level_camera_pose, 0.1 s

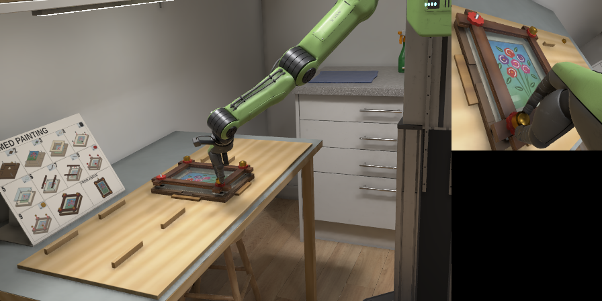R -59 566 1525, 8 100 2, -23 0 97, 9, tips 14 30 124, 15 63 124, 7 45 62, -10 43 56. Base. Camera 648, -2 30 95, 100 7 0
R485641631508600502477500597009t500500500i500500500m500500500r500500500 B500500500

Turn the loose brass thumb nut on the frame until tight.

R485641632510599505461500592000t499500500i500499500m500499501r500499501
